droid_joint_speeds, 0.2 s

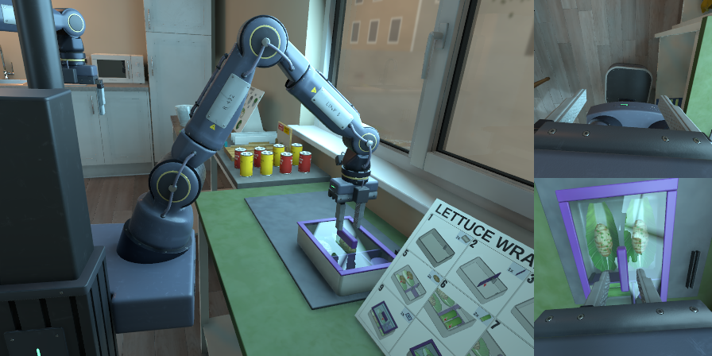R joints 97 11 7 98 -1 51 -98, 51 -618 122, 0 0 -100, 14 -99 0, 40. L joints -37 13 -2 91 -16 88 37, 368 82 344, 0 0 -100, 0 -100 0, 110. Torso joints 481. Base. Camera -677 -254 530, 92 -18 -35, -18 -98 5

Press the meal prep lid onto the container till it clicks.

[0.01, -0.44, -0.05, -0.14, 0.09, 0.57, -0.08, 0.63, 0.00, 0.00, 0.00, 0.00, 0.00, 0.00, 0.00, 0.00, 0.000, 0.000, 0.000, 0.00]
